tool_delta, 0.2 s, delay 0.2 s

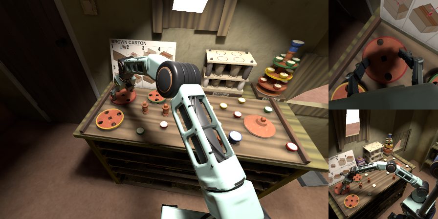R -255 553 693, -33 87 37, 75 0 66, 107. Base. Head 8 45. Camera 607, 0 71 71, 100 0 0

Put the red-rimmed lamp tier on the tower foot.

R498500503500500500476 B500500500 E500500
